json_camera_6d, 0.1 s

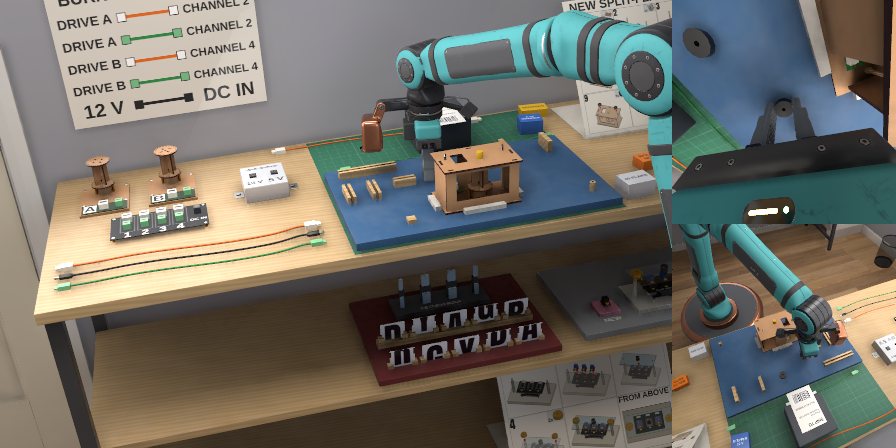R 185 -106 1765, 9 87 49, 0 49 -87, 23. Camera 808, -8 -87 -48
{"arm": {"position": [0.185, -0.106, 1.765], "rotation": [0.996, -0.073, -0.046, -0.004, 0.488, -0.873], "gripper": 0.023}}

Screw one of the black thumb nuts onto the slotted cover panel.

{"arm": {"position": [0.184, -0.108, 1.764], "rotation": [0.996, -0.072, -0.045, -0.004, 0.489, -0.872], "gripper": 0.001}}
